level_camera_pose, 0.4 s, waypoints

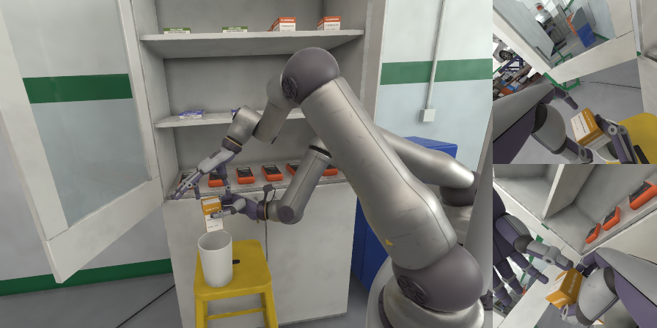R -127 346 670, -94 8 -33, -33 1 94, 49, tips 17 16 137, 25 81 138, 6 82 138, -15 82 134. L -119 287 663, 0 100 0, 95 0 32, 106, tips 17 -4 137, 27 -98 138, 6 -170 111, -22 -160 106. Camera 1264, -2 28 96, 100 5 0
R468587417406508467467501594049t500500500i500500500m500500500r500500500 L470572416500600500595500532106t500500500i500500500m500500500r500500500

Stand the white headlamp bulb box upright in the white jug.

R468587417406508467467501594035t501513498i499492499m500497499r500499500 L470577415500600500594500533105t500499500
